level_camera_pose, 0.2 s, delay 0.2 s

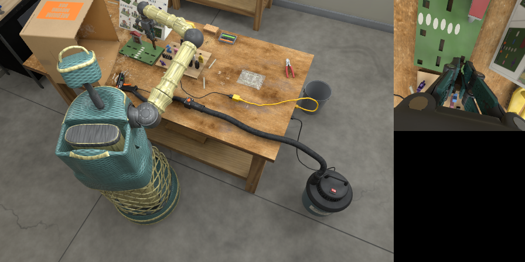R -424 1472 1660, 0 100 0, 48 0 88, 11. Base. Camera 2486, -5 86 50, 100 6 0
R394868665500600500548500588011 B500500500

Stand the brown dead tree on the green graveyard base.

R394870665500600500548500588006
